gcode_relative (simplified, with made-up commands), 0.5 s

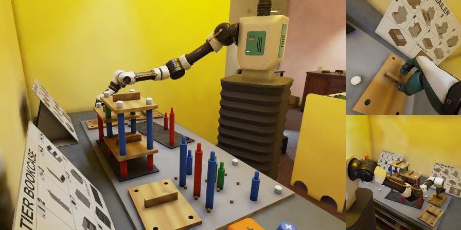R 442 -680 74, 0 0 -100, 89 -47 0, 30, tips 15 24 124, 23 69 125, 7 70 125, -10 40 66, -22 39 60. Base. Camera 1234 345 450, -78 -55 -30, -58 81 1

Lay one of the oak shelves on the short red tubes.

G91 G1 X-0.7 Y-0.6 Z-27.6 A0.3 B0.1 C0.0 S20.1
M100 (thumb) -0.5 4.6 0.0
M100 (index) 0.0 -6.1 0.0
M100 (middle) -0.1 -6.4 -0.1
